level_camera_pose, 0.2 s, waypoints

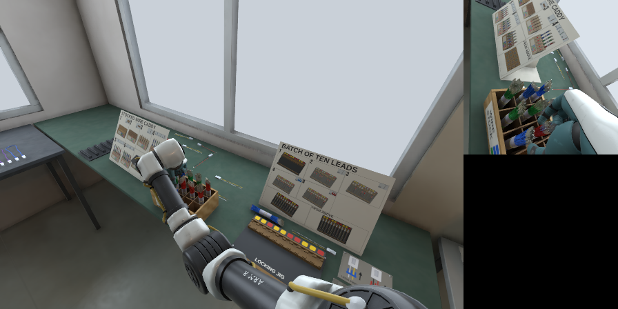R -212 517 590, 0 100 0, -23 0 97, 19, tips 15 23 124, 15 71 125, 6 43 72, -10 41 64, -22 39 59. Base. Head -40 32. Camera 1470, 1 55 84, 100 -2 0
R447629398500600500477500597019t500500500i500500500m500500500r500500500l500500500 B500500500 E500500

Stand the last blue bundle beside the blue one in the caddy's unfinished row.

R451622398497600500483499599019m500500502r500500501l500501501 E501500
